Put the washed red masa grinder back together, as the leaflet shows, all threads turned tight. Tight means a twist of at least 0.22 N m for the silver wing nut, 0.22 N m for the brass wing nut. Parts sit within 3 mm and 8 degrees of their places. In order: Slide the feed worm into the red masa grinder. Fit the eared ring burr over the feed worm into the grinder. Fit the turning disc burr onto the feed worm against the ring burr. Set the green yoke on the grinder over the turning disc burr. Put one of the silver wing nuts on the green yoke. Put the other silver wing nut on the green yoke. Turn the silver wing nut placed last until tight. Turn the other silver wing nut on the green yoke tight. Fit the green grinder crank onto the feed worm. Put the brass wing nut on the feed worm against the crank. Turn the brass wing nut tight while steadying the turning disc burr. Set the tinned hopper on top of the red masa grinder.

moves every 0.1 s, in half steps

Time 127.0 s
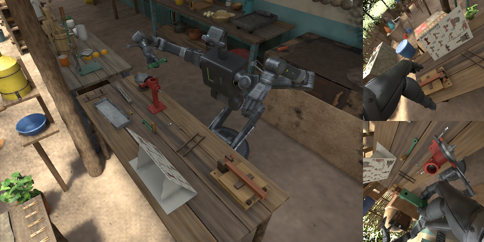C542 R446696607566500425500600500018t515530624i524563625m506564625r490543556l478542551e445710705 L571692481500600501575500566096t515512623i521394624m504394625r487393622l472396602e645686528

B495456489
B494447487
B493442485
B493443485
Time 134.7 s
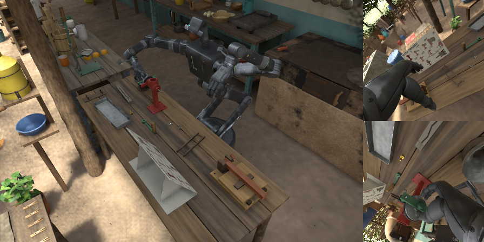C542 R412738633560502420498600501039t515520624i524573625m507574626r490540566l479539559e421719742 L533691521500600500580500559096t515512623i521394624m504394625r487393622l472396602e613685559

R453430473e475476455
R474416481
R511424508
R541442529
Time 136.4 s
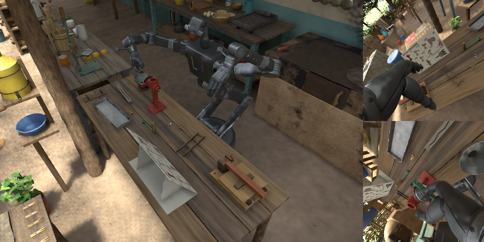C542 R412719634558506419486599497039t515520624i524573625m507574626r490540566l479539559e421713742 L533691521500600500580500559096t515512623i521394624m504394625r487393622l472396602e613685559

R468500489486502540500e504492505
R464496489486502547500e504494505
R459492488484502553500e504498505
R457490489484500560500e504498505
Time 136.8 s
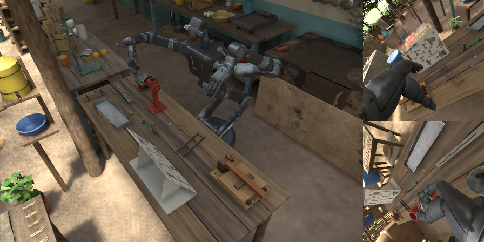C542 R406719632555514418459591489039t515520624i524573625m507574626r490540566l479539559e422712743 L533691521500600500580500559096t515512623i521394624m504394625r487393622l472396602e613685560

R454484489485498568500e506494509
R453474491485496576500e506496509
R454466492485494583500e505496506
R457456491486492588500e508496513
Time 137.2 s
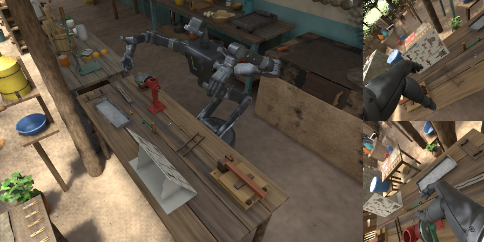C542 R394715629543533416417550476039t515520624i524573625m507574626r490540566l479539559e423712745 L533692521500600500580500559096t515512623i521394624m504394625r487393622l472396602e613685559

R463448493488490595500e507494510
R473442493491490602500e507496510
R483432496492488607500e507498510
R497428498494486611500e507498510
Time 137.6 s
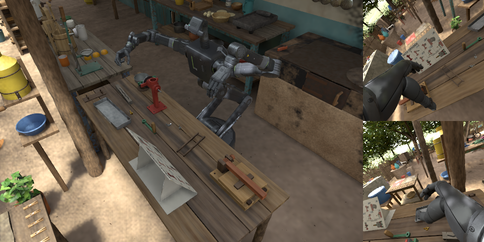C542 R387704627519550416408479467039t515520624i524573625m507574626r490540566l479539559e424710747 L533691521500600500580500559096t515512623i521394624m504394625r487393622l472396602e613685559

R510426497497486618500e507498507
R525424496500486623500e507496510
R541424497501486629500e509496511
R556428498502486632500
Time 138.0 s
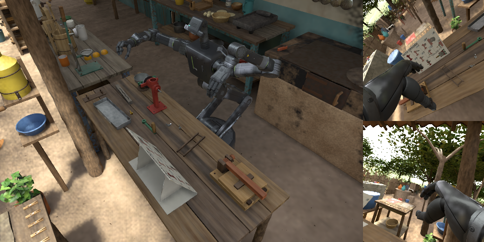C542 R390688626481549415463416460039t515520624i524573625m507574626r490540566l479539559e426710749 L533691521500600500580500559096t515512623i521394624m504394625r487393622l472396602e613685560

R570434498503486637500
R581442497504488643500
R590452498501488643500
R596462500499488649500
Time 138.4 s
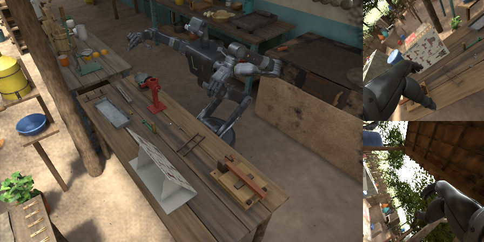C542 R406674626454513412556427460039t515520624i524573625m507574626r490540566l479539559e427708750 L533691521500600500580500559096t515512623i521394624m504394625r487393622l472396602e613685559

R599476502498488651500
R596492503495486651500e501486496
R593508505493484650500e500484497
R584522506493482647500e497484493
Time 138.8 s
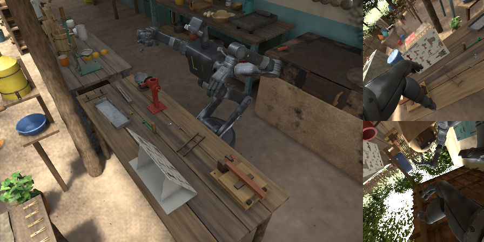C542 R428670627477465409593518469039t515520624i524573625m507574626r490540566l479539559e427706750 L533691521500600500580500559096t515512623i521394624m504394625r487393622l472396602e613685559

R572536510492478645500e497484493
R557548514495476641500e497484490
R540558516498472634500e499482494
R523562519502470624500
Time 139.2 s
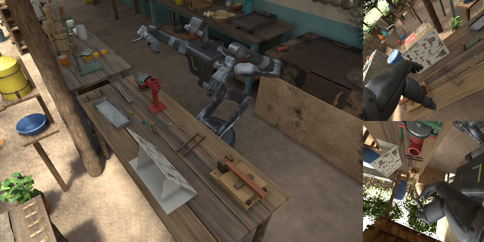C542 R443680630534465413536590478039t515520624i524574625m507574626r490540566l479539559e427703749 L533692521500600500580500559096t515512623i521394624m504394625r487393622l472396602e613685559

R507564525507470618500
R490562527510470610500
R476558530514470604500e501484496
R467550533518472594500e503478495
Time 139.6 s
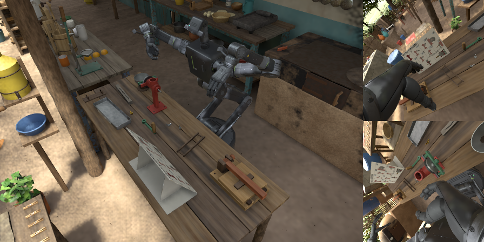C542 R444694635563505422470594482039t515520624i524574625m507574626r490540566l479539559e427701748 L533691521500600500580500559096t515512623i521394624m504394625r487393622l472396602e613685559

R460542535521474587500
R456532535524476576500
R453526535525480567500
R454516536524482559500
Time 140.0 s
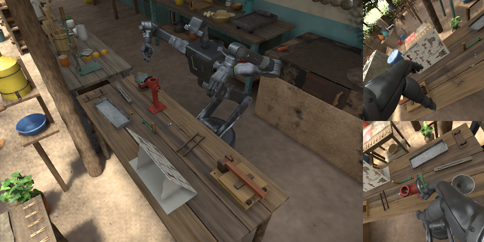C542 R433705644555559441421559484039t515520624i524574625m507574626r490540566l479539559e427698747 L533691521500600500580500559096t515512623i521394624m504394625r487393622l472396602e613685560

R457510536524486552500
R459504532523488544500
R466502527519492536500
R470498525518494530500
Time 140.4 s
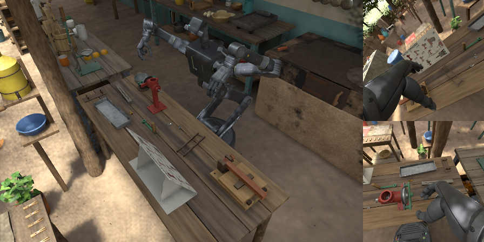C542 R424708651536583457407532483039t515520624i524574625m507574626r490540566l479539559e427696747 L533691521500600500580500559096t515512623i521394624m504394625r487393622l472396602e613685559

R478498521515496523500
R484498516511496515500
R490498510506498509500
hold
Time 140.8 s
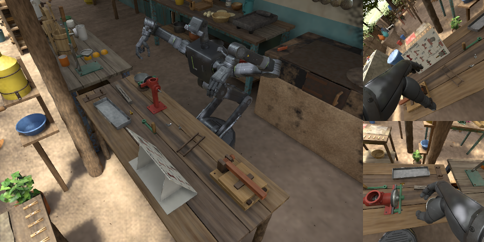C542 R420708655526590465404521483039t515520624i524574625m507574626r490540566l479539559e427696747 L533691521500600500580500559096t515512623i521394624m504394625r487393622l472396602e613685559

hold
R500500500500500500500
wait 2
B502505505
B506517517
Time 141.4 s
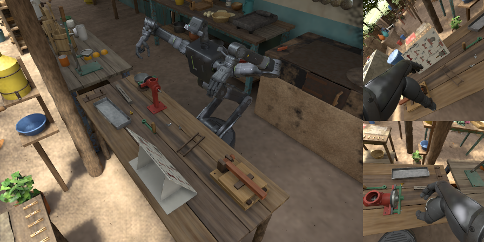C542 R420708654526590465404521482039t515520624i524574625m507574626r490540566l479539559e427696745 L534691521500600500580500560096t515512623i521394624m504394625r487393622l472396602e614685559

B512532532
B516544545
B518551552
R501498493 B518553554
